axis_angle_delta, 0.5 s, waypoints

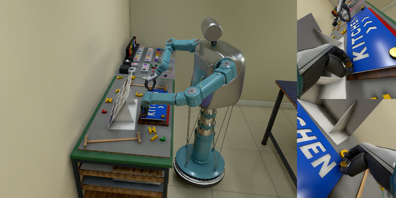R 433 -260 900, 3 0 -100, 100 -3 3, 19, tips 15 29 124, 24 64 125, 6 63 126. L 550 115 897, 0 -3 -100, -12 99 -3, 20, tips 17 -30 124, 24 -65 125, 6 -65 124. Base. Camera 811 1461 1820, -18 -85 -50, -98 19 2

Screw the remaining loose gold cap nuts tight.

right position: 0.2 0.1 0.0; rotation: 0.00 0.00 -1.00 46.0; gripper: 0.5; thumb: 0.1 1.4 -0.4; index: -0.1 -0.7 -0.2; middle: 0.0 -0.7 -0.3
left position: 0.0 -0.1 0.0; rotation: -0.02 0.02 -1.00 21.7; gripper: 0.5; thumb: -0.1 -1.3 -0.4; index: -0.1 0.5 -0.1; middle: 0.0 0.6 -0.2
base: 0.0 0.0 0.0
